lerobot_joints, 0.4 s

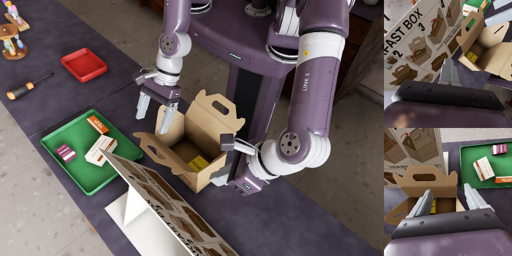R joints -35 16 47 86 -67 15 -86, 473 38 993, 48 4 -88, 9 -100 0, 77. L joints 30 29 38 62 -139 -64 -120, 517 307 1050, 22 -55 -81, -92 -39 1, 0. Torso joints 784. Base. Camera 815 494 1624, -48 -43 -76, -68 73 2
{"right_j1.pos": -35.4, "right_j2.pos": 16.0, "right_j3.pos": 46.6, "right_j4.pos": 85.7, "right_j5.pos": -67.3, "right_j6.pos": 15.4, "right_j7.pos": -86.1, "right_grip.pos": 82, "left_j1.pos": 30.4, "left_j2.pos": 29.5, "left_j3.pos": 37.7, "left_j4.pos": 61.6, "left_j5.pos": -139.4, "left_j6.pos": -63.8, "left_j7.pos": -119.7, "left_grip.pos": 0, "t1.pos": 783.5, "forward.pos": 0.0, "left.pos": 0.0, "turn_left.pos": 0.0}

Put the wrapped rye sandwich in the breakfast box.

{"right_j1.pos": -15.5, "right_j2.pos": 20.4, "right_j3.pos": 39.0, "right_j4.pos": 91.2, "right_j5.pos": -77.7, "right_j6.pos": 1.8, "right_j7.pos": -99.7, "right_grip.pos": 82, "left_j1.pos": 30.5, "left_j2.pos": 29.6, "left_j3.pos": 37.7, "left_j4.pos": 61.5, "left_j5.pos": -139.4, "left_j6.pos": -63.8, "left_j7.pos": -119.6, "left_grip.pos": 0, "t1.pos": 783.5, "forward.pos": 0.1, "left.pos": 0.0, "turn_left.pos": 0.0}
